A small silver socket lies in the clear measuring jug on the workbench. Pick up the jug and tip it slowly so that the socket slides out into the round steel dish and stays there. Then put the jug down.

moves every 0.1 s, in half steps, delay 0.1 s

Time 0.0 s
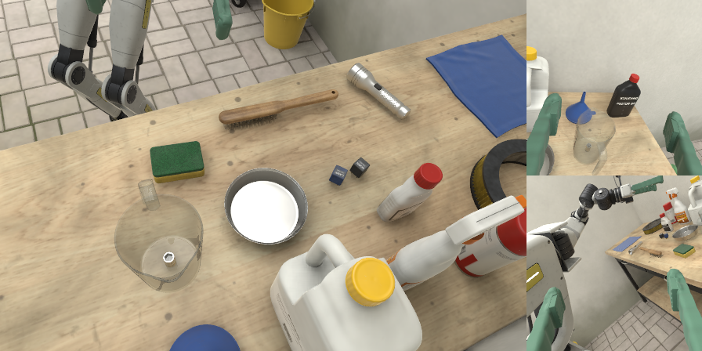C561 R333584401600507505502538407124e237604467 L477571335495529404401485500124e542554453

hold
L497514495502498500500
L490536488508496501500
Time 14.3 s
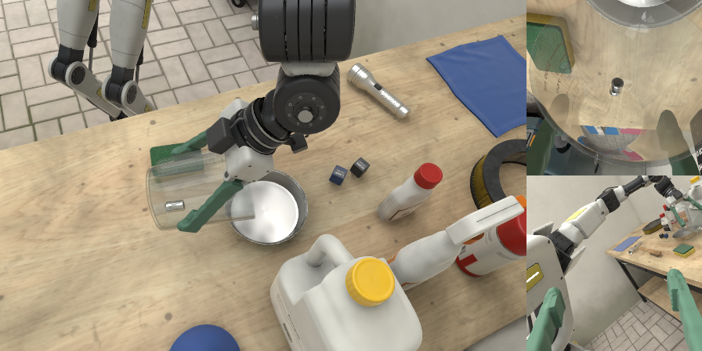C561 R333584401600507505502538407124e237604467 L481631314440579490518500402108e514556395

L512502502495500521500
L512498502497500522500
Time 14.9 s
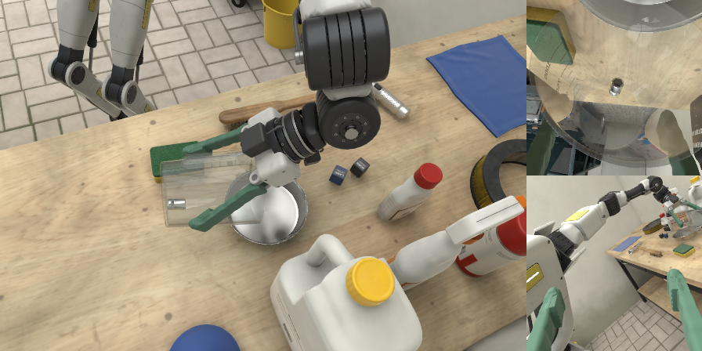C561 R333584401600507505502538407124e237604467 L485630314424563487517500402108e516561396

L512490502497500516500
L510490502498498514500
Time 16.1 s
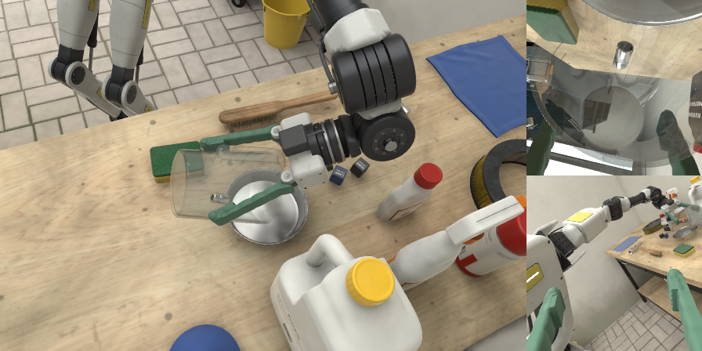C561 R333584401600507505502538407124e237604467 L491625315410540484517500402108e515568395

L504496501499500506500
L504496501499500506500
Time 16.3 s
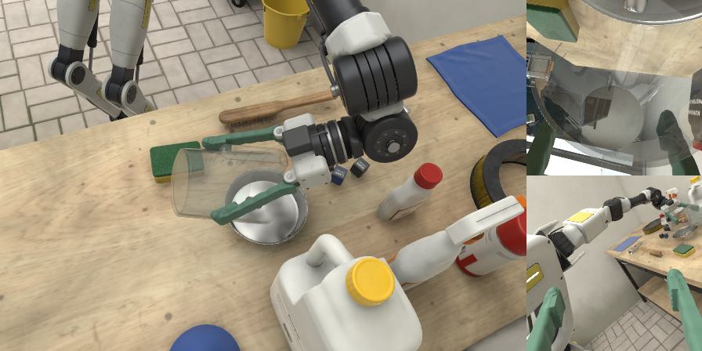C561 R333584401600507505502538407124e237604467 L491625315409538484517500402108e515569395

L504496503499500506500
L504496501
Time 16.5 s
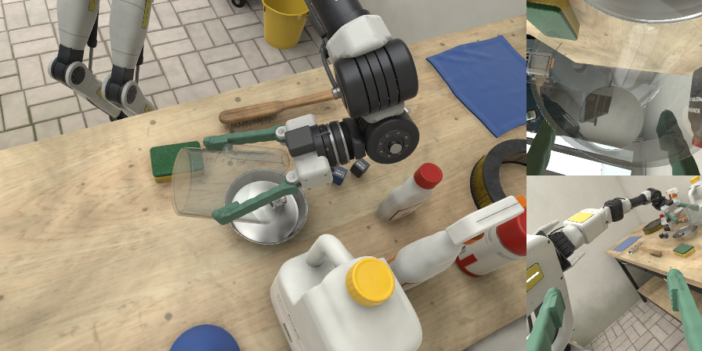C561 R333584401600507505502538407124e237604467 L492625316408536484517500401108e515570395

L504498501500498502500
L502498500500500502500
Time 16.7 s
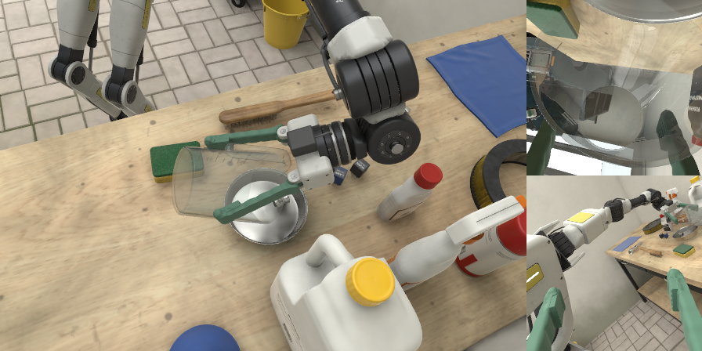C561 R333584401600507505502538407124e237604467 L492624316408535484517500402108e515571395

hold
hold
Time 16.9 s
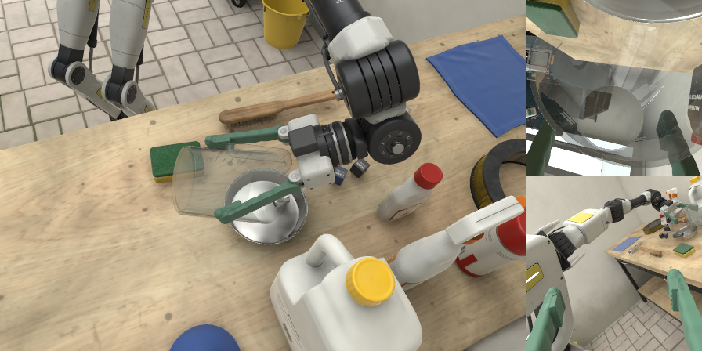C561 R333584401600507505502538407124e237604467 L492624316407534484517500402108e515571395

hold
L492504499501500492500
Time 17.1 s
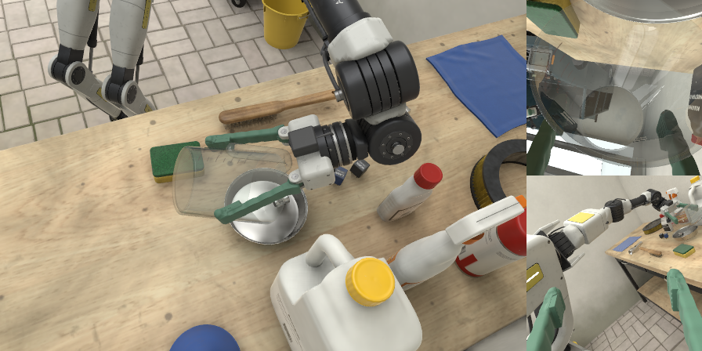C561 R333584401600507505502538407124e237604467 L492624316407534484517500402108e515571394

L484510497503500482500
L476514496504500472500
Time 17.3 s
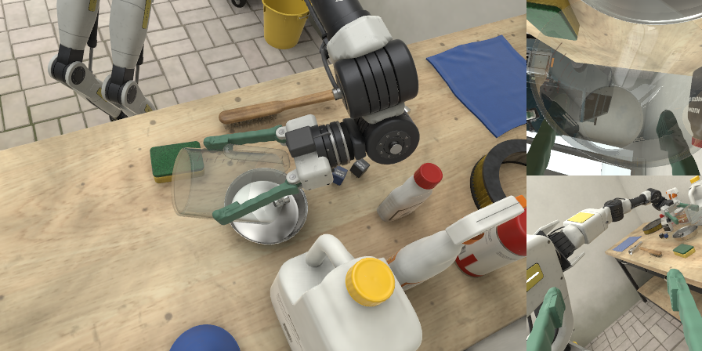C561 R333584401600507505502538407124e237604467 L491625315409538484518500402108e515570395

L472518496505500466500
L470520495506500462500
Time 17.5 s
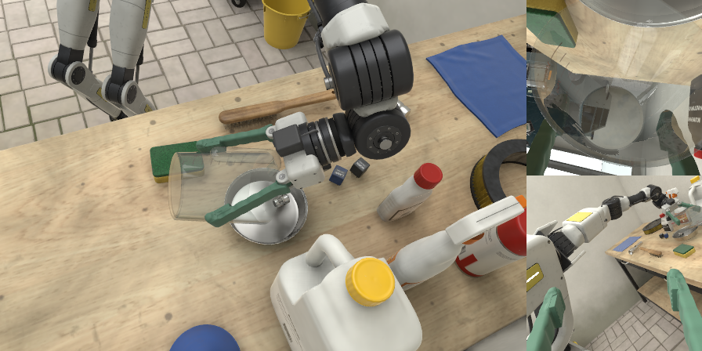C561 R333584401600507505502538407124e237604467 L488627315413548484518500402107e516567395

L474520498508500463500
L476516498508502463500
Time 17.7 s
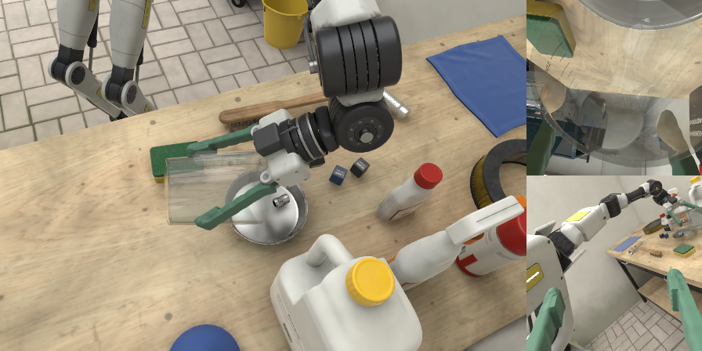C561 R333584401600507505502538407124e237604467 L485629314421559485518500402107e516563396

L478510497506502462500
L480500497506500462500
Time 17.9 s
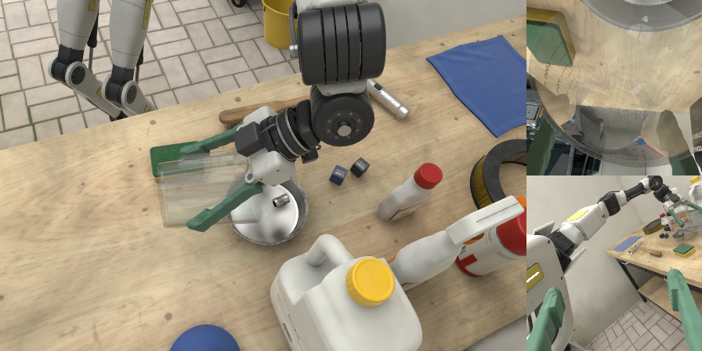C561 R333584401600507505502538407124e237604467 L483631314430570488518500402107e516560396

L484492497506500462500
L492488499508504463500
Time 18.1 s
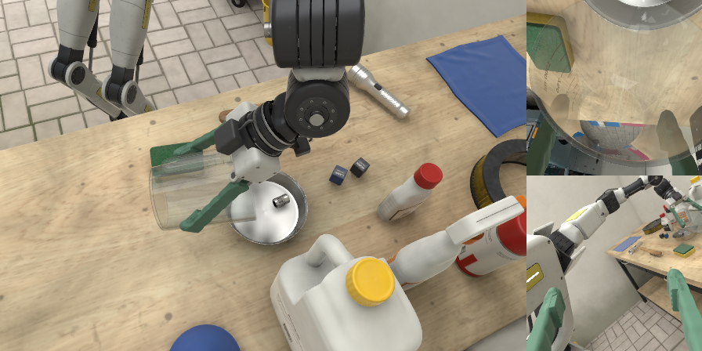C561 R333584401600507505502538407124e237604467 L481631314440579489518500402107e515558396

L500490498508508463500
L503494496506510464500
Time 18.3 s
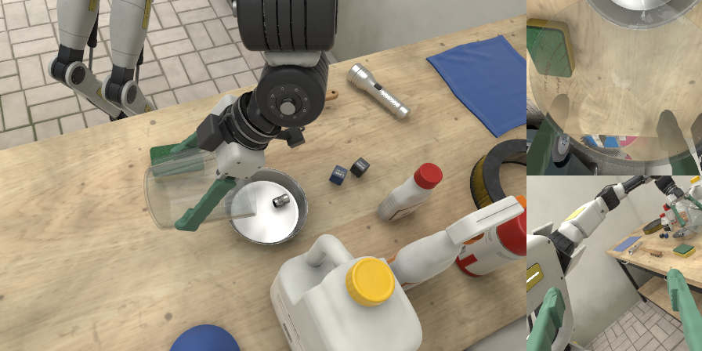C561 R333584401600507505502538407124e237604467 L481630314451587492516500401107e512554394

L501496496504512464500
L501496496503514466500
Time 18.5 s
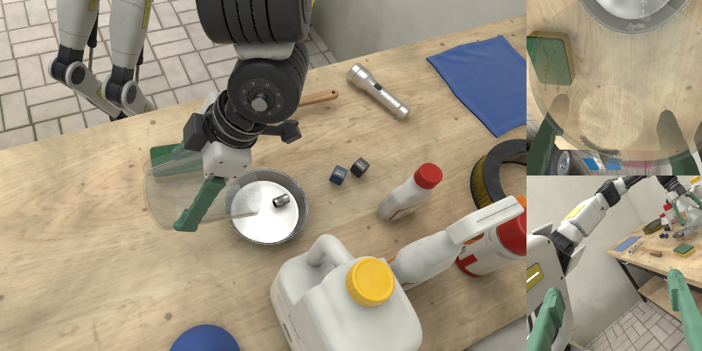C561 R333584401600507505502538407124e237604467 L481629313463593495512500401107e507550390

L501496494503516466500
L499498494501518466500
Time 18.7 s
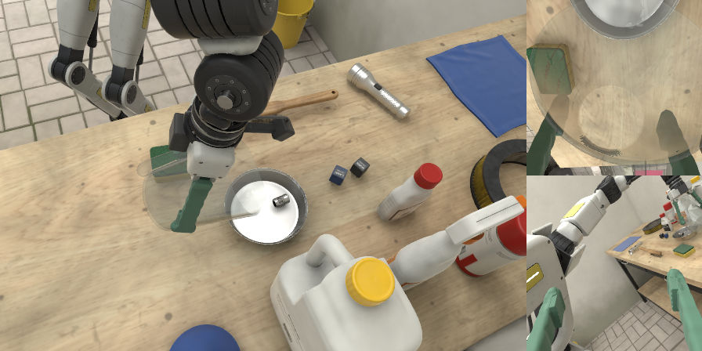C561 R333584401600507505502538407124e237604467 L481629313474597498507500400107e502546387

L499500492499520465500
L501500492499520467500
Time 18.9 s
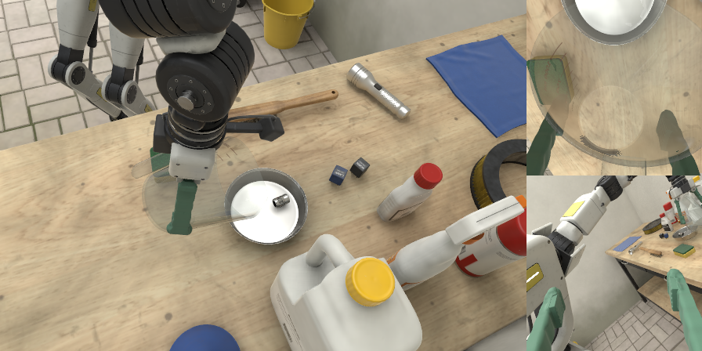C561 R333584401600507505502538407124e237604467 L481629312487599500500500400107e496544384

L499502492499520469500
L499504492497520469500
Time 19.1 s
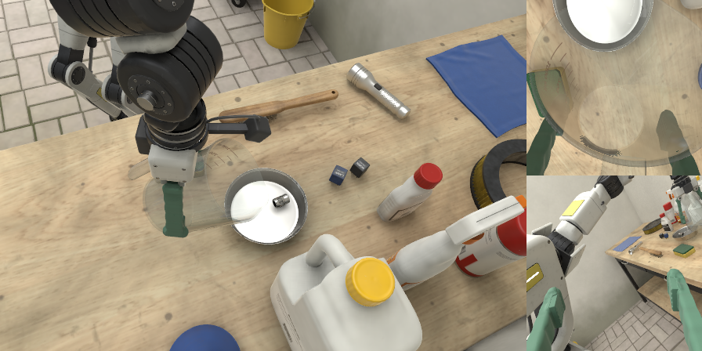C561 R333584401600507505502538407124e237604467 L481629311498600500492500400107e492542382

L500504490495522471500
L498504489495524471500
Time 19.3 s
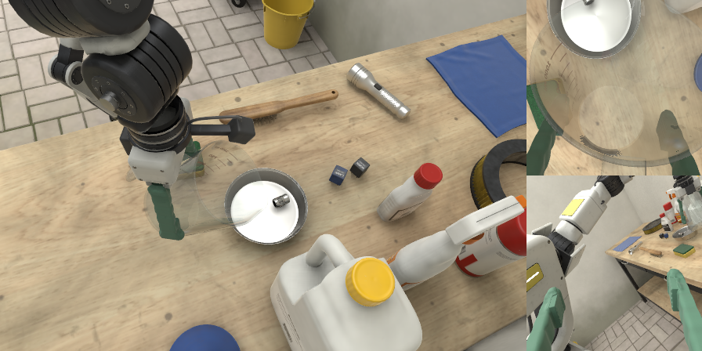C561 R333584401600507505502538407124e237604467 L481629310510600499485500401107e488541381

L498506489494524473500e478484497
L498506488492524472500
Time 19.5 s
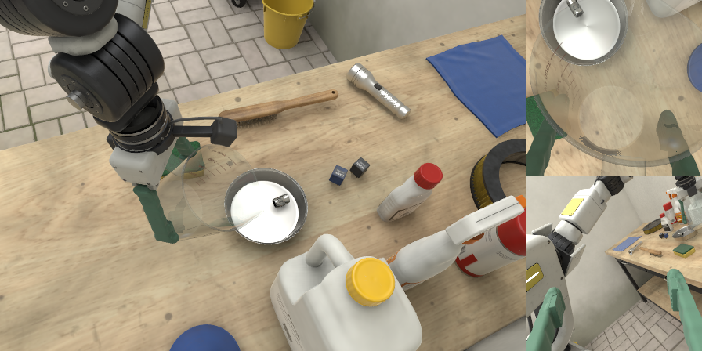C561 R333584401600507505502538407124e237604467 L481630309520598495475500403107e486539380

L498506488490524474500
L498506489490524474500
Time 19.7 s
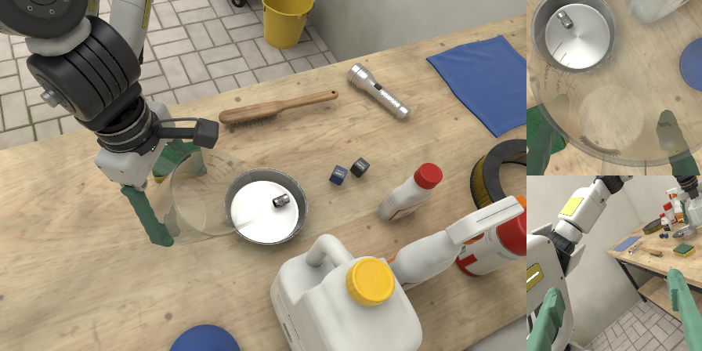C561 R333584401600507505502538407124e237604467 L481631307529595490467500406107e483538379

L498508488490526476500
L496508485487526478500
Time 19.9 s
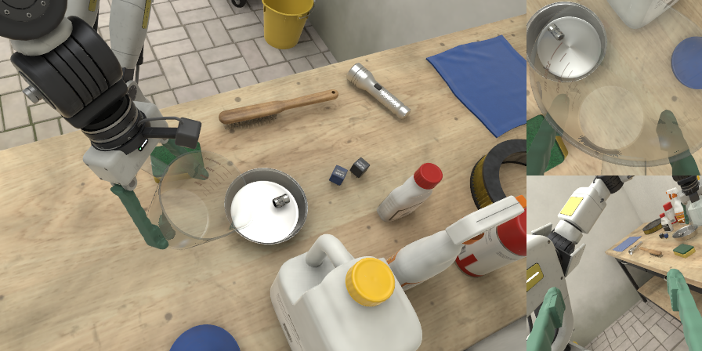C561 R333584401600507505502538407124e237604467 L481632306537592484458500409107e482537379

L496510487487528480500
L496508487487530482500e520512503
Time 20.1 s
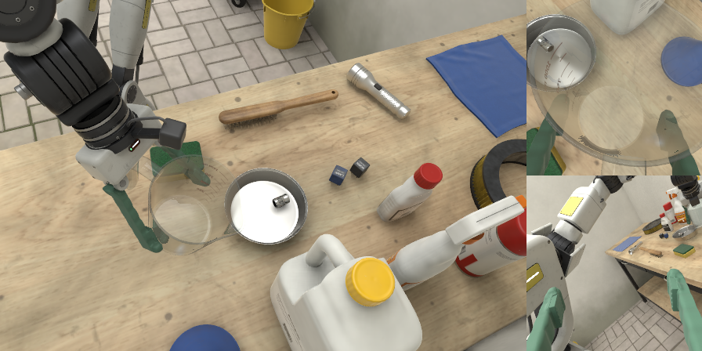C561 R333584401600507505502538407124e237604467 L480633305542587475449500414107e482537379

L496508485489530482500e525516506
L495508483488532486500e527516506
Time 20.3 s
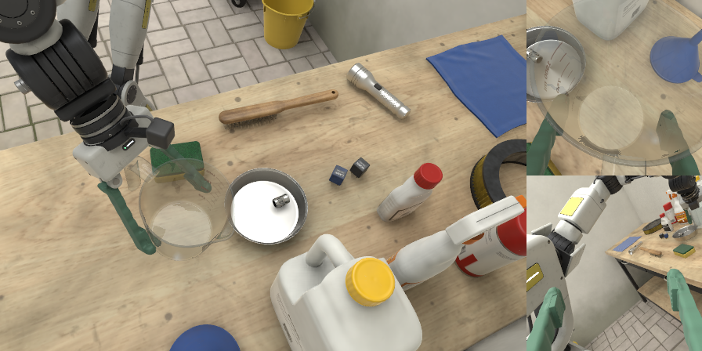C561 R333584401600507505502538407124e237604467 L480634303544583467440500420107e484538380

L493508483488534488500e537522510
L490508484489534492500e548526516
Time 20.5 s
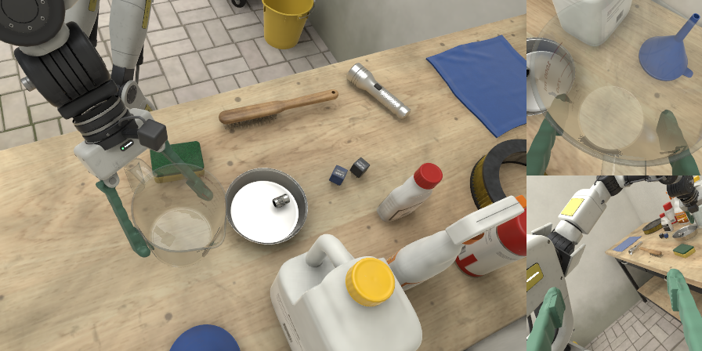C561 R333584401600507505502538407124e237604467 L479635301544579458431500428107e487540380

L490510484491534494500e554534519
L491514482493536495500e559540524
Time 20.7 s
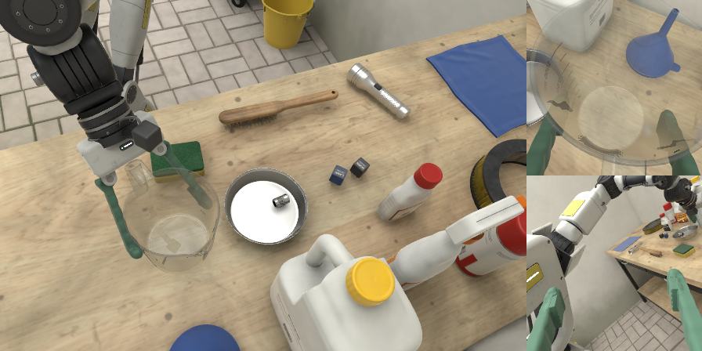C561 R333584401600507505502538407124e237604467 L478636299541576450422500437107e491542382

L490520484494536497500e562544528
L490534486496532499500e556548527
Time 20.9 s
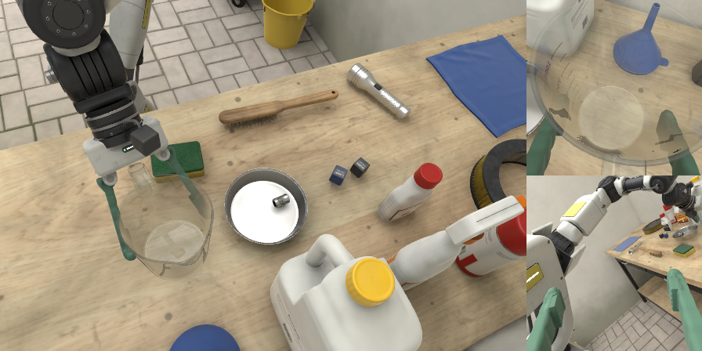C561 R333584401600507505502538407124e237604467 L477638298535574443415501448107e497546384

L494546489496526499500e544548519
L497550493498516500500e528546515
